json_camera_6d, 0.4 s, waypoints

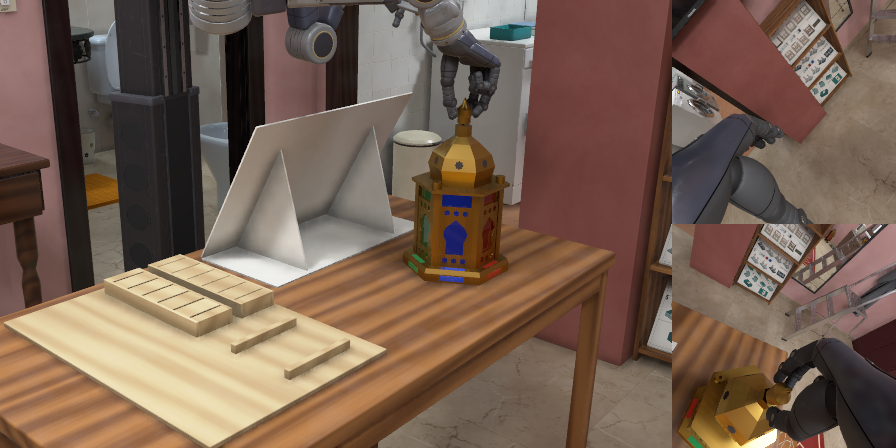R 210 -190 1379, -2 95 32, 83 -17 54, 27, tips 15 26 125, 24 68 126, 7 68 125, -10 41 64, -21 41 57. L 194 -492 2024, -1 94 33, -85 17 -50, 96, tips 15 12 123, 21 -106 124, 4 -106 125, -13 -107 122, -28 -104 102. Base. Camera 553, 1 -94 -33
{"right": {"position": [0.210, -0.190, 1.379], "rotation": [-0.562, -0.273, 0.780, 0.827, -0.167, 0.537], "gripper": 0.027, "thumb": [0.015, 0.026, 0.125], "index": [0.024, 0.068, 0.126], "middle": [0.007, 0.068, 0.125], "ring": [-0.010, 0.041, 0.064], "little": [-0.021, 0.041, 0.057]}, "left": {"position": [0.194, -0.492, 2.024], "rotation": [0.530, 0.284, -0.799, -0.848, 0.166, -0.504], "gripper": 0.096, "thumb": [0.015, 0.012, 0.123], "index": [0.021, -0.106, 0.124], "middle": [0.004, -0.106, 0.125], "ring": [-0.013, -0.107, 0.122], "little": [-0.028, -0.104, 0.102]}, "base": [0.000, 0.000, 0.000]}

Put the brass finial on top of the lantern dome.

{"right": {"position": [0.212, -0.190, 1.378], "rotation": [-0.970, -0.087, 0.226, 0.242, -0.311, 0.919], "gripper": 0.026, "thumb": [0.015, 0.027, 0.124], "index": [0.024, 0.066, 0.125], "middle": [0.007, 0.068, 0.125], "ring": [-0.010, 0.041, 0.065], "little": [-0.022, 0.040, 0.058]}, "left": {"position": [0.194, -0.492, 2.024], "rotation": [0.530, 0.284, -0.799, -0.848, 0.165, -0.504], "gripper": 0.096, "thumb": [0.015, 0.012, 0.123], "index": [0.021, -0.106, 0.124], "middle": [0.004, -0.106, 0.125], "ring": [-0.013, -0.107, 0.122], "little": [-0.028, -0.104, 0.102]}, "base": [0.000, 0.000, 0.000]}
